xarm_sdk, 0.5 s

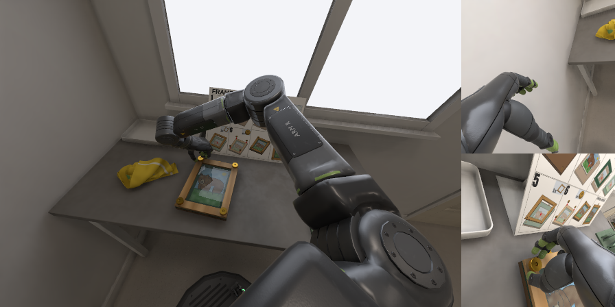R 543 -237 48, 0 0 -100, 2 -100 0, 31, tips 15 24 124, 24 70 125, 6 70 125, -10 40 66, -22 39 59. L 298 407 348, 0 0 -100, -100 0 0, 96, tips 15 12 123, 21 -106 124, 4 -106 125, -13 -107 122, -28 -104 102. Base. Head -36 41. Camera 109 -48 542, 55 -45 -71, -59 -81 6
right.set_servo_cartesian([543.1, -236.9, 48.1, 179.9, 0.1, 1.0])
right.set_gripper_position(276)
right.move_thumb(14.6, 23.6, 124.3)
right.move_index(24.2, 69.8, 125.4)
right.move_middle(6.1, 69.7, 124.9)
right.move_ring(-9.8, 40.0, 66.1)
right.move_little(-21.6, 38.6, 59.2)
left.set_servo_cartesian([298.4, 407.4, 347.8, 179.9, -0.1, -90.0])
left.set_gripper_position(850)
left.move_thumb(15.0, 12.0, 123.1)
left.move_index(21.1, -105.6, 124.2)
left.move_middle(4.0, -106.2, 125.3)
left.move_ring(-12.6, -106.9, 121.5)
left.move_little(-28.2, -104.4, 102.2)
base.move(0.0, 0.0, 0.0)
head.move(-36.1, 40.5)

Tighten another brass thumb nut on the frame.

right.set_servo_cartesian([542.0, -236.5, 49.0, 180.0, 0.2, 63.6])
right.set_gripper_position(279)
right.move_thumb(14.7, 23.8, 124.3)
right.move_index(24.2, 69.0, 125.5)
right.move_ring(-9.8, 40.0, 66.3)
right.move_little(-21.3, 38.6, 59.1)
left.set_servo_cartesian([298.1, 407.4, 348.1, 180.0, 0.0, -90.0])
